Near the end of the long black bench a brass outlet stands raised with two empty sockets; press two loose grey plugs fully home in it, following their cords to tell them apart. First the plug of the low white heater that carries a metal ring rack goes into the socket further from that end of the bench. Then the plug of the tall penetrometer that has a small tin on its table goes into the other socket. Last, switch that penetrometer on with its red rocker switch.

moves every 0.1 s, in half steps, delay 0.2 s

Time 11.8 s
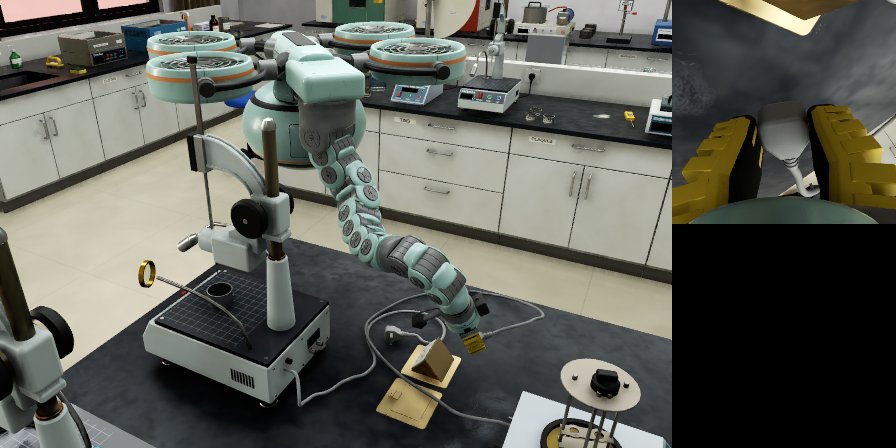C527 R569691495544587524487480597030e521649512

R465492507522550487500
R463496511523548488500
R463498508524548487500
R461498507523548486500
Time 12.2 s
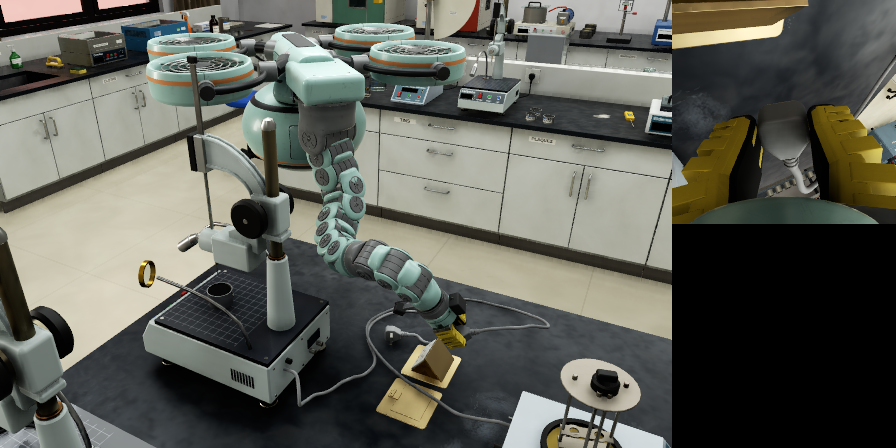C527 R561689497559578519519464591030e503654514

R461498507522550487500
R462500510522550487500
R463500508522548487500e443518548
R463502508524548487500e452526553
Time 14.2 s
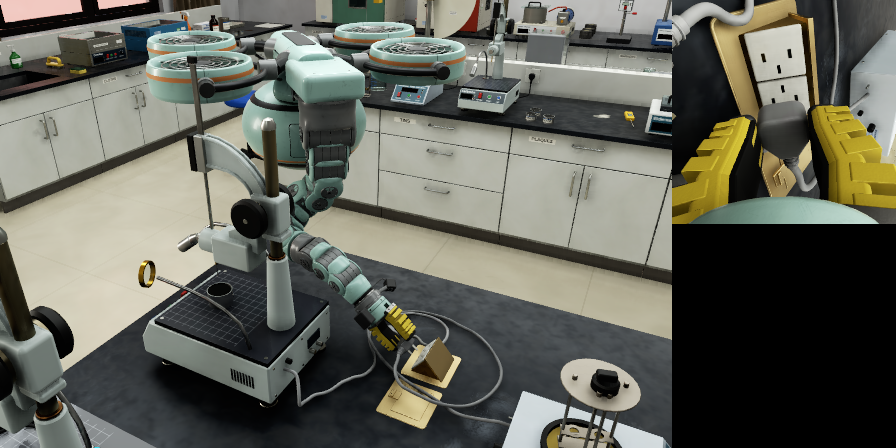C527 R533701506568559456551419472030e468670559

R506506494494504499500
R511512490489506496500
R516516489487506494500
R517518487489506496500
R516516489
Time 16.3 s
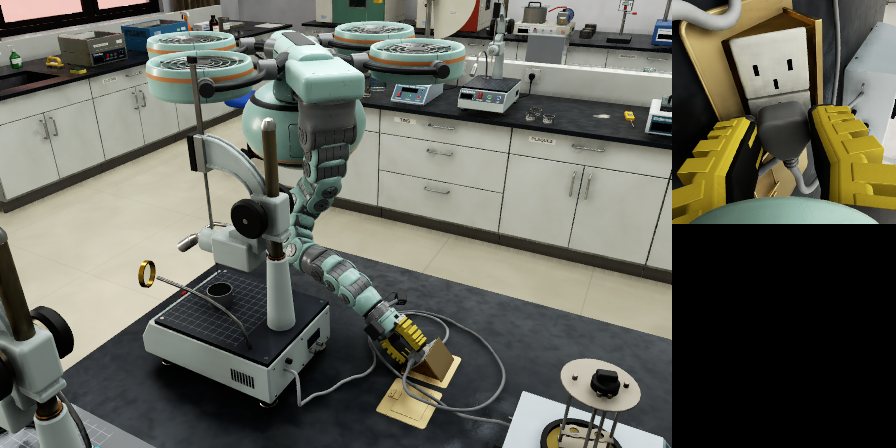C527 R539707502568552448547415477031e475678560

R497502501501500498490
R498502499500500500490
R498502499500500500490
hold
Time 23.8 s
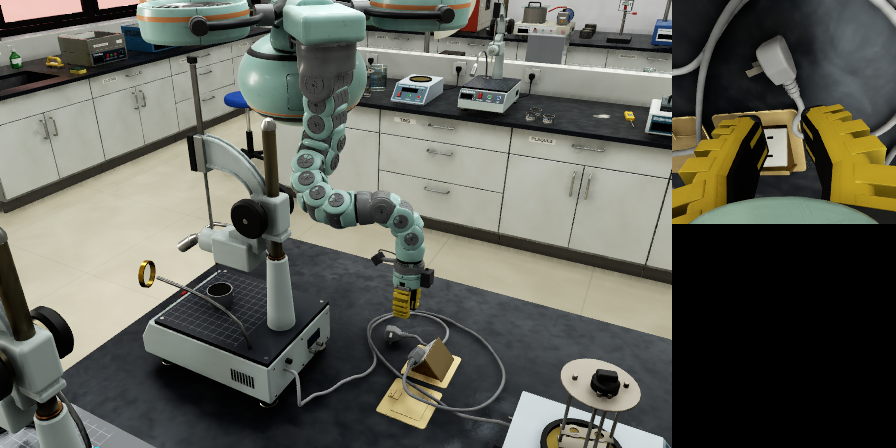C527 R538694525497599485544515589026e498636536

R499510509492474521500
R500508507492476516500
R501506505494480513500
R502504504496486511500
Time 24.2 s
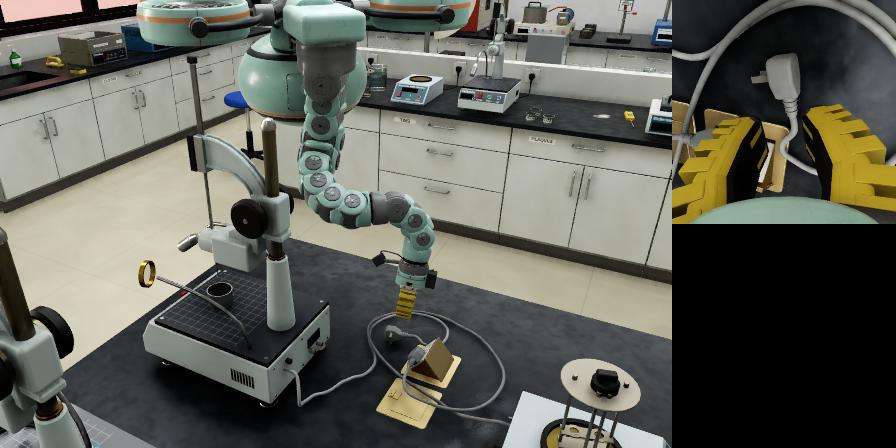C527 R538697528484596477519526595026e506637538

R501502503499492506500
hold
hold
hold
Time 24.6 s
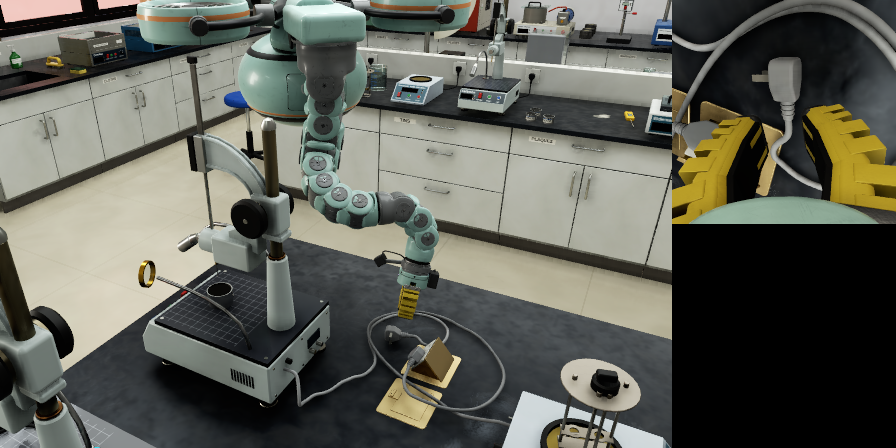C527 R538698528480594473508529595026e509638539

R512514496500508500500
R521530489499514502500
R526538488498514499500
R520540486498514499500
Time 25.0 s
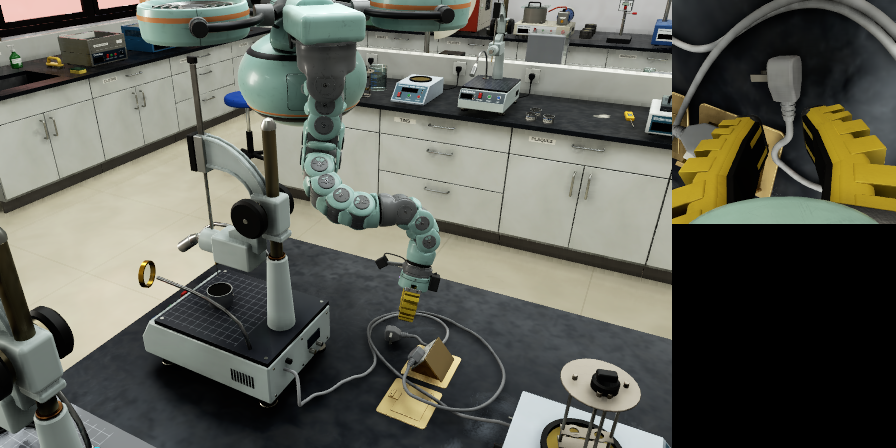C527 R540700528479594474512529595026e510639539

R507538488
R499532490
R491526492
R494520494498500499500
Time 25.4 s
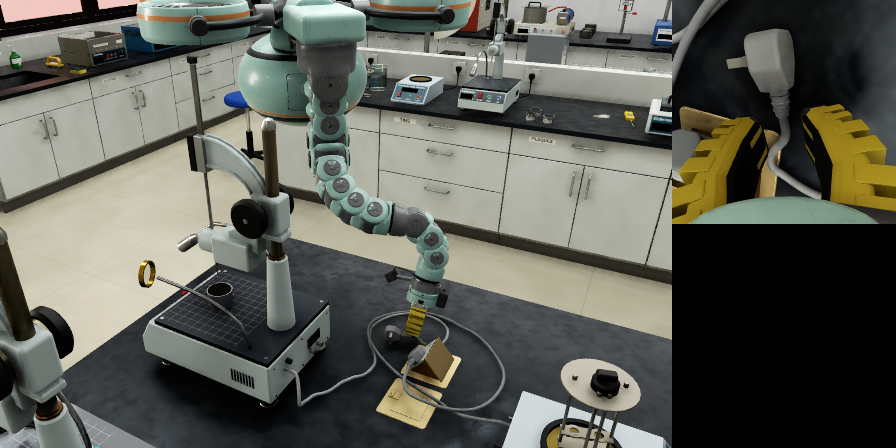C527 R543709525477594475519529594026e517643542

R498510499
hold
hold
R497504501500500500474
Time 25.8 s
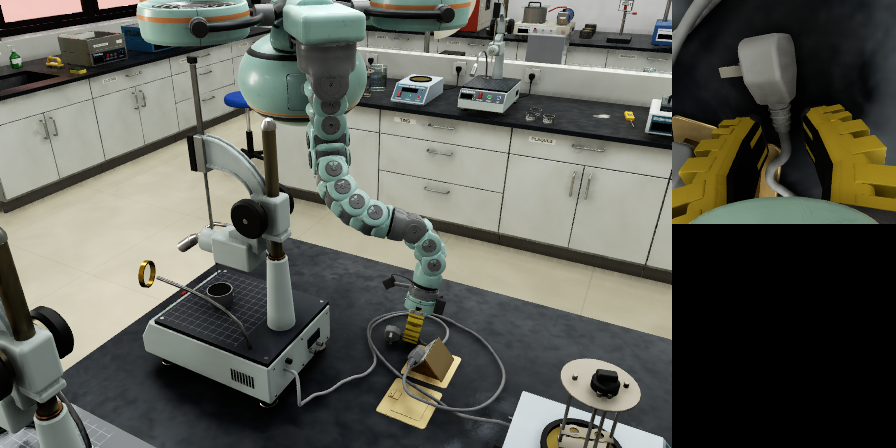C527 R542712524477594475519530594026e517645543

hold
hold
hold
R498502496499502502500
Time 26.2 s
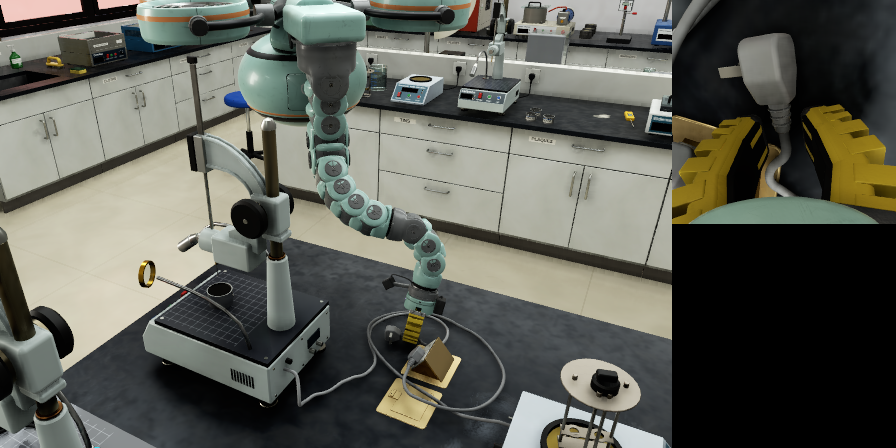C527 R542712524478594475519529594023e517645543

hold
R498500499
hold
hold
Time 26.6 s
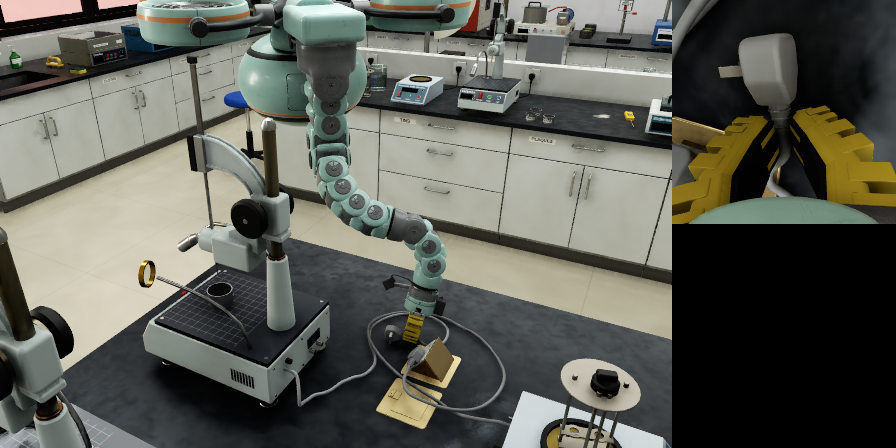C527 R542713524477594475520529594007e518645543

hold
R498492499503494502500
R501484498507486504500
R503484499511478504500
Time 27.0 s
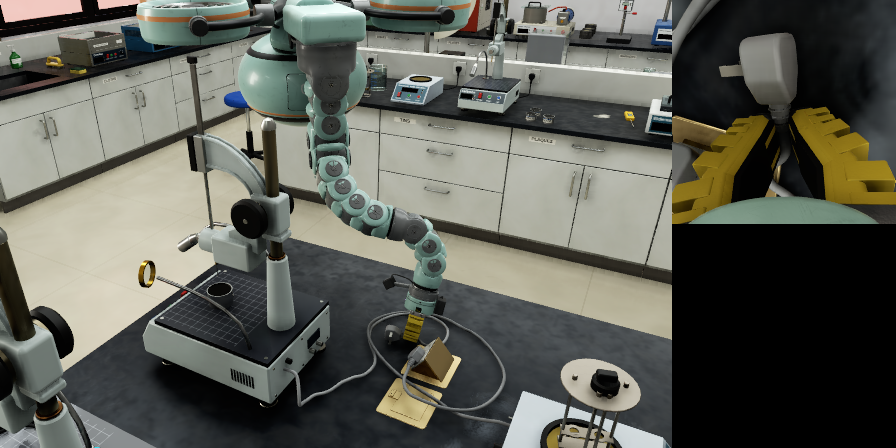C527 R542712524477594475519529594005e518645543

R503488499514472504500
R500490500517466506500
R501488498521460508500
R503488499523456509500
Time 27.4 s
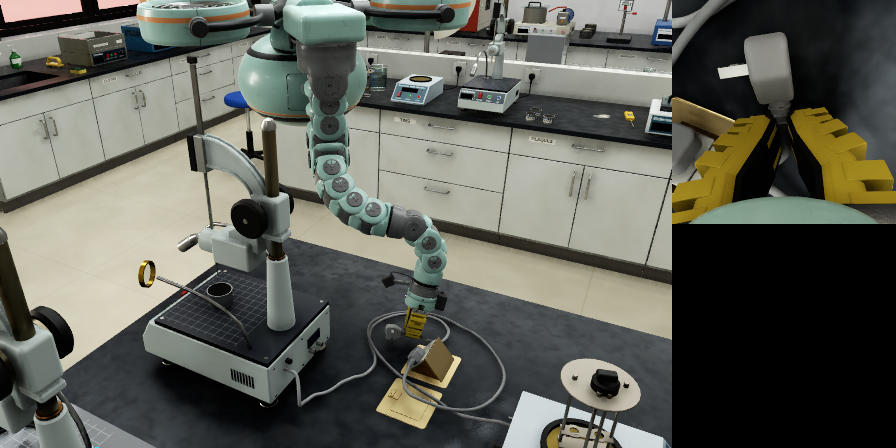C527 R542709524478595479501521598003e517643541

R503488499523456509500
R503488499523456509500
R502488497523456509500
R502488497523456509500
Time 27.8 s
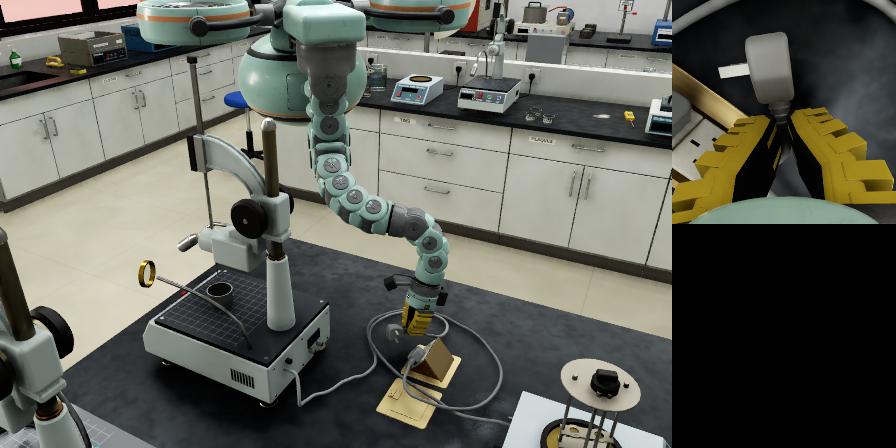C527 R543706523477597488469504595003e517640538

R500488496523456509500
R499490497521458508500
R502490497519460507500
R504490498519462507500
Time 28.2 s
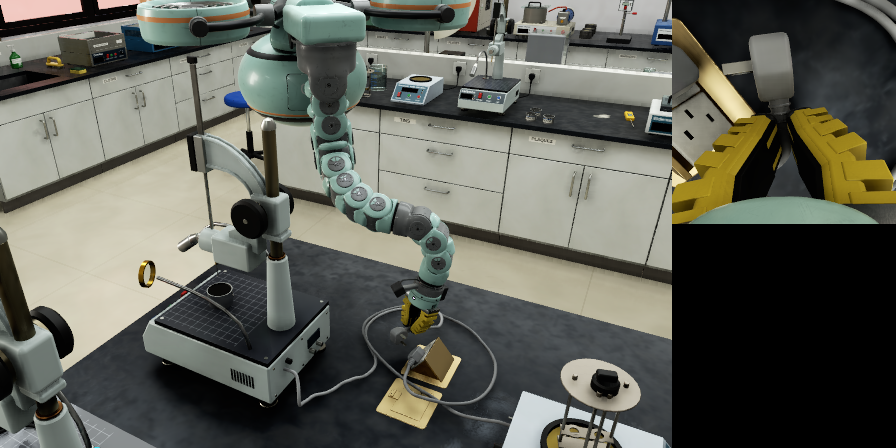C527 R543704522474596496440487579003e520638536

R504490498516466508500
R500492496513472506500
R500494496511476504500
R500494496509482505500
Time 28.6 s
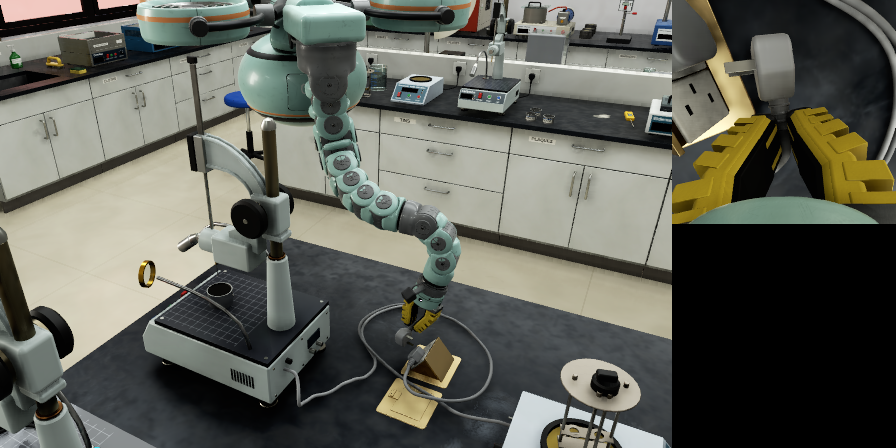C527 R544702522470595501422475558003e524637535

R501494498507486504500
hold
R500498500502496501500
R500500500
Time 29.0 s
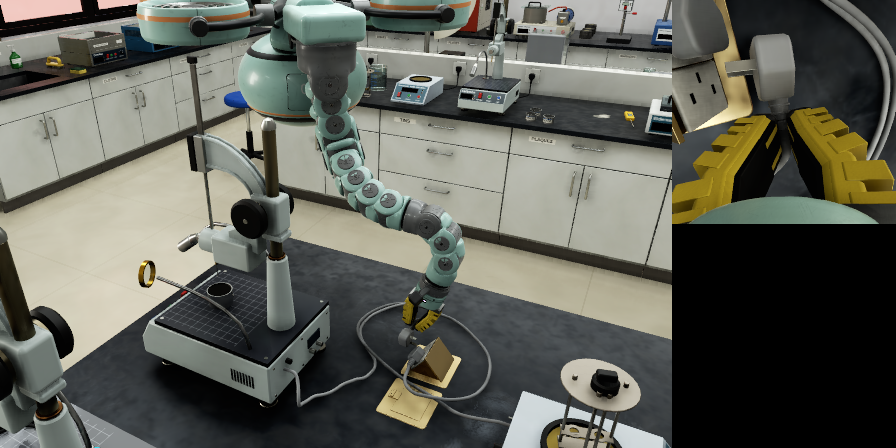C527 R544701521467594503417469546003e526636536

hold
hold
hold
R500504500
R500516500e503510499
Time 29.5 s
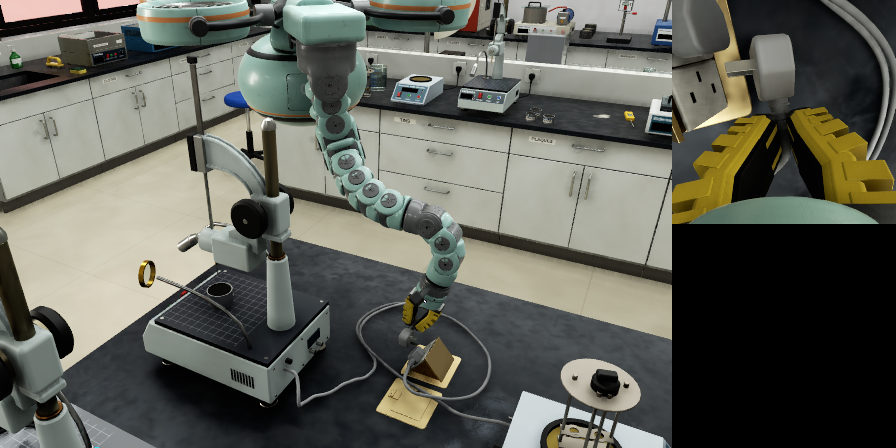C527 R544701521467594503416469545003e527636536

R500532500e503526499
R497540501500500500500e502534501
R500540500e501536498
R500528500e494534494
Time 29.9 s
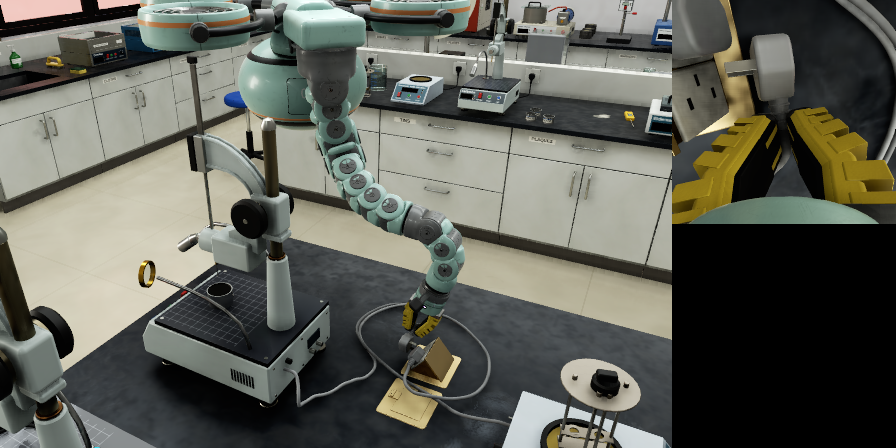C527 R544706521467594503416469545003e528639536

Re494516494
R498502499
hold
hold
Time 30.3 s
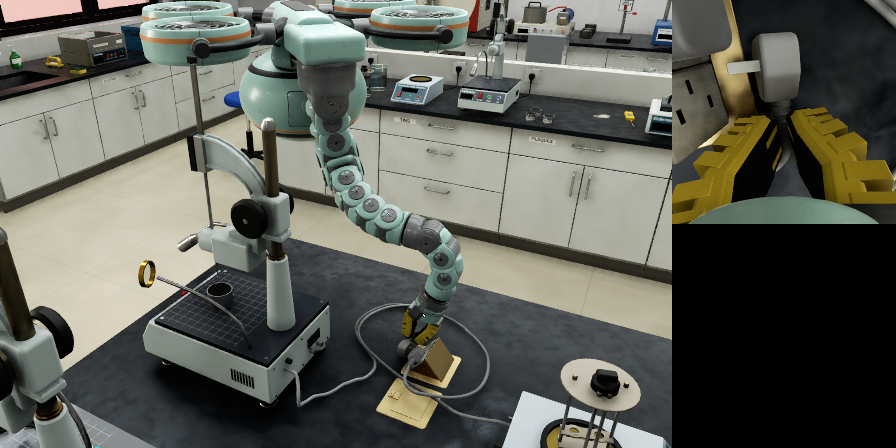C527 R544710521467594503416469546003e527645535

R499502502501500498518
hold
hold
R500502500
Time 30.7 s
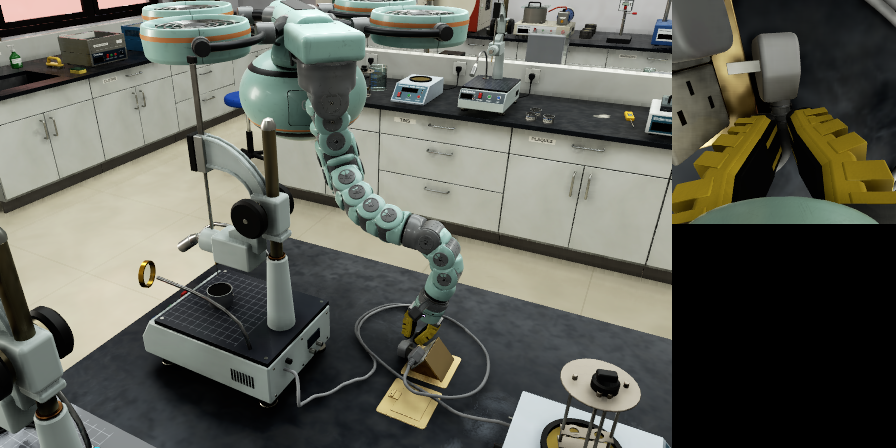C527 R544710521467594503416470546003e527645535

hold
hold
hold
hold
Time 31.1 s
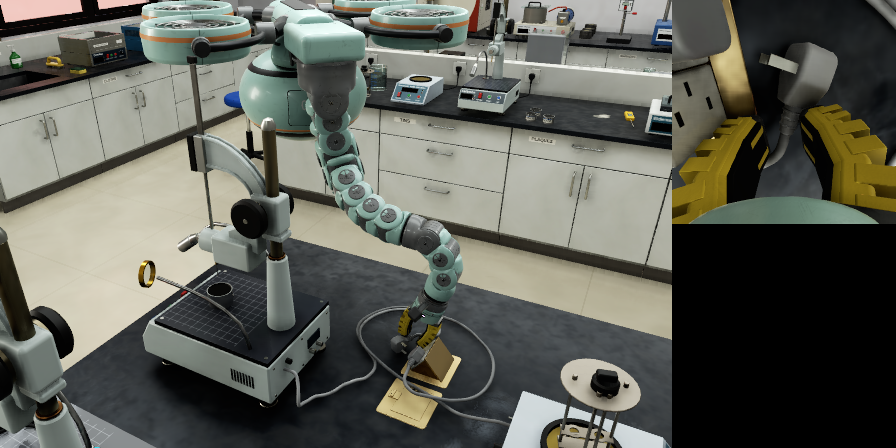C527 R544711521467594503416469545024e527645536

R500500500497506493500
R497500501491512488500
R495500501487516483500
R493500503488518481500
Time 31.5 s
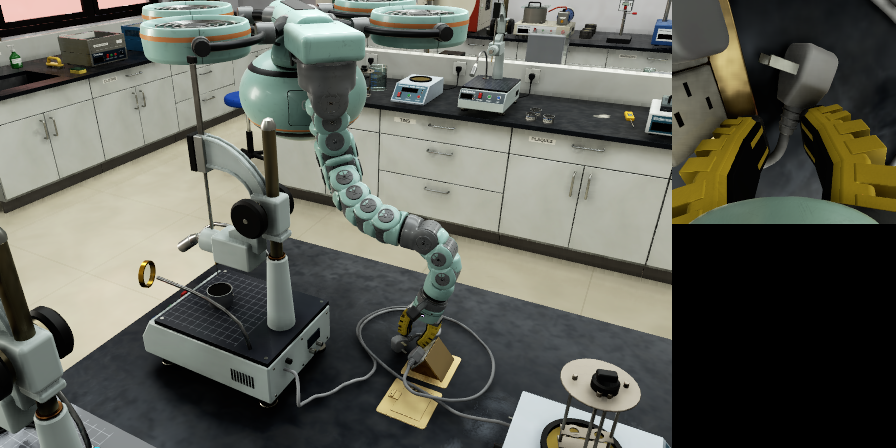C527 R544710521470595502417473548025e525645535

R495500504487520478500
R495500504486522477500e444508499
R493500503486522477500e446516507
R493500503487522478500
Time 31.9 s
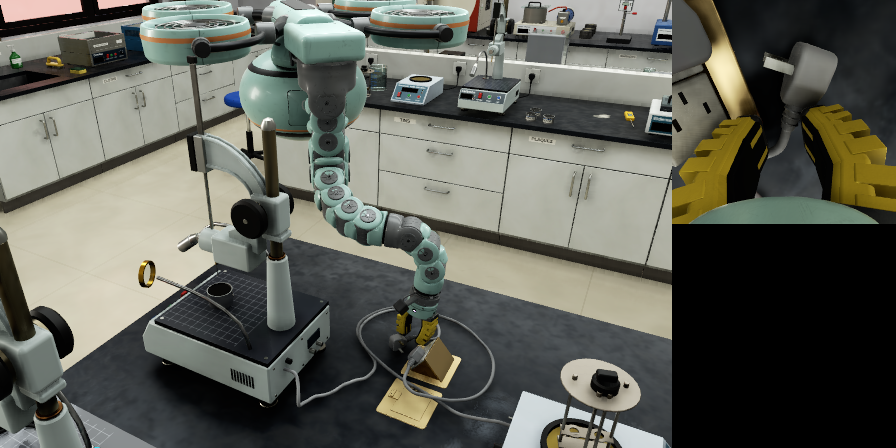C527 R543710522484599495422491561025e514645533

R496498502486520480500
R497498501486520480500e461508514
R496498502488518481500
R496498502489516484500e471512517
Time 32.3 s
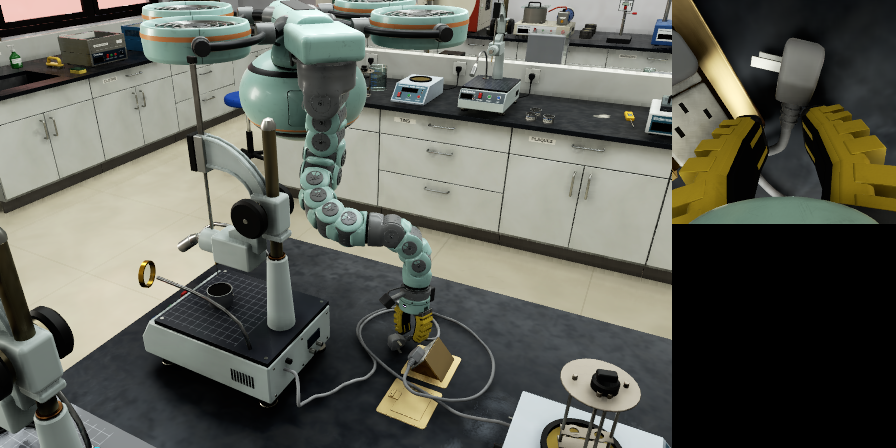C527 R542709522498599486432509573026e504646534

R500498500491512488500
R500500500495508490500
R500500500497504493500
hold
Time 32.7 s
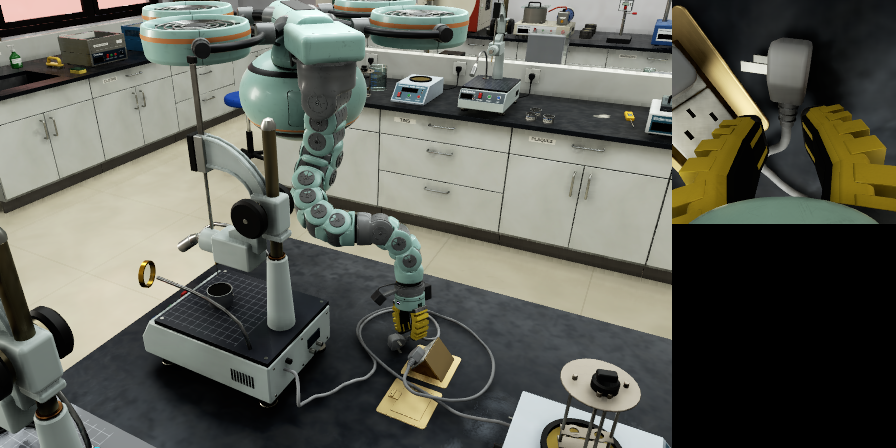C527 R541709522507597478442522579026e498649538

hold
R500502500502506501500
R501504503503512502500
R503508502505516503500
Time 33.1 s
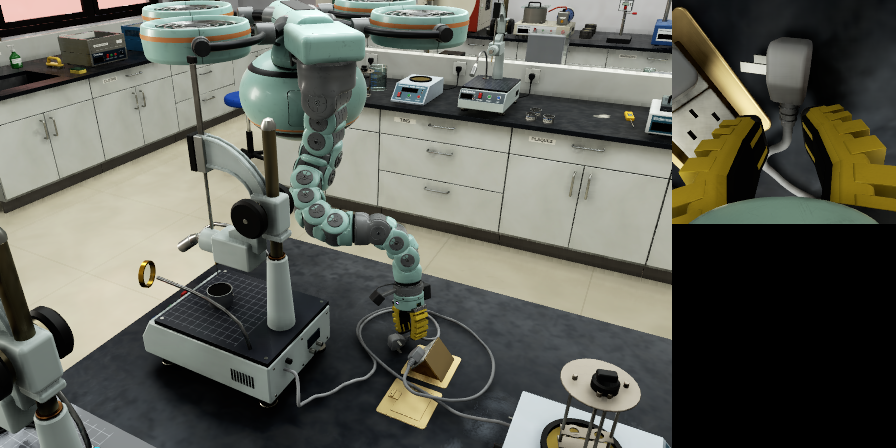C527 R541709522508597477444524579026e497649538

R502508501506518501500
R502508501506518501500
R503508499503516502500
R504512498502512501500
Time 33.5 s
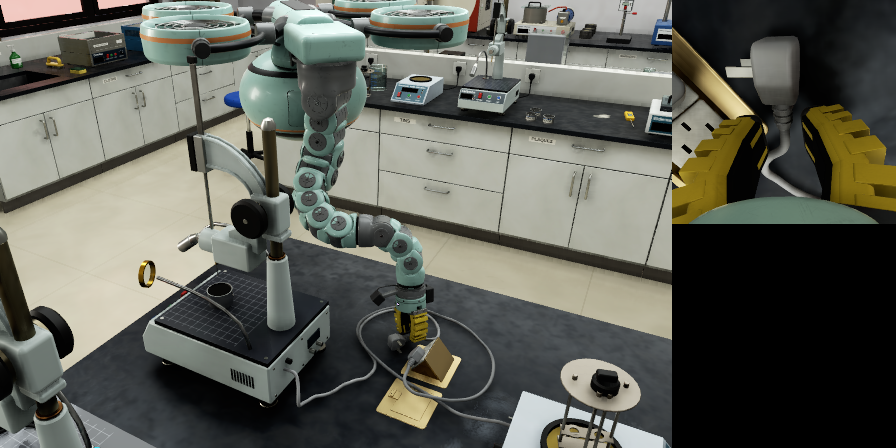C527 R542710523504598480454519587026e499650539

R499516497502506501500
R498512499
hold
hold
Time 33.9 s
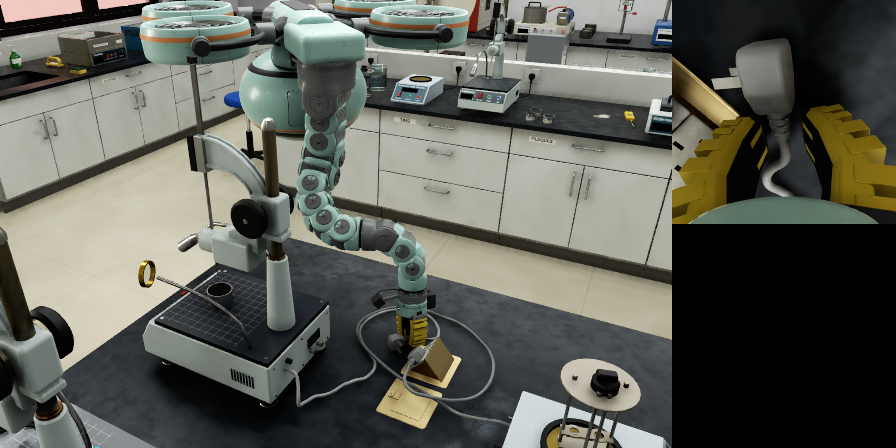C527 R542713522502598482460517590026e501652539

R500500500
R500500500500500500474
hold
hold
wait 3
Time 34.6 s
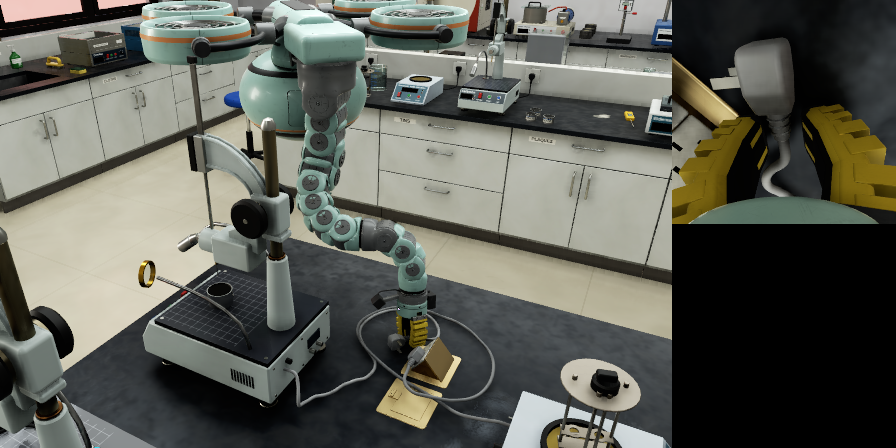C527 R542713522502598482460517590025e501652539

hold
hold
hold
hold
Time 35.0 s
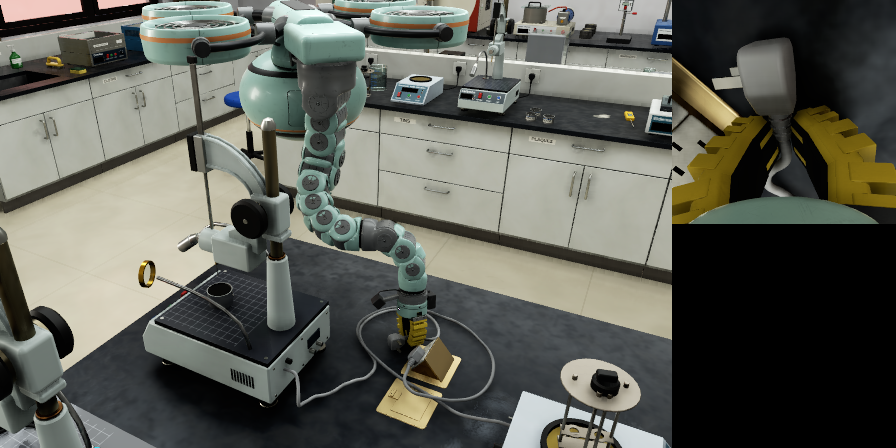C527 R542713522502598482460517590009e501652539

R500496500505494503500
R503490499509488508500
R505484499513482513500
R504480500516476516500
